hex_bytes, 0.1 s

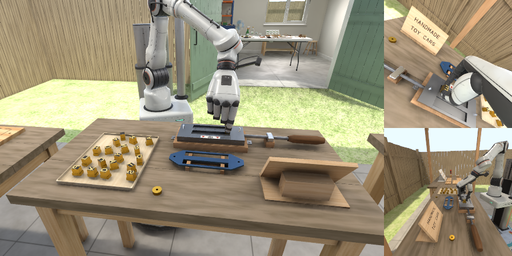R 128 364 691, 0 100 6, -15 6 -99, 6, tips 21 46 176, 23 83 178, 9 64 89, -14 60 80, -31 59 73. Base. Camera 1294, 0 47 88, 100 1 0

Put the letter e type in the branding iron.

801803813800800800FFF800800800800800800800800800800800800800800800800800800
